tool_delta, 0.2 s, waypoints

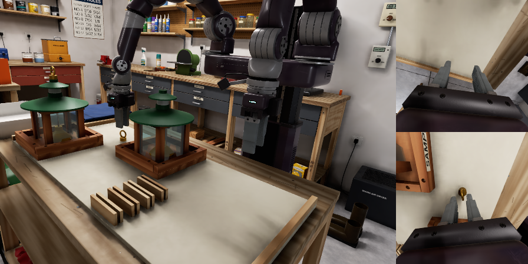R -275 294 951, 0 100 0, 42 0 91, 24. L 146 204 565, 0 100 0, 52 0 85, 52. Base. Camera 1175, 2 31 95, 100 -7 0

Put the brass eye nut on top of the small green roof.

R499500533 L500500500500500500501 B500500500
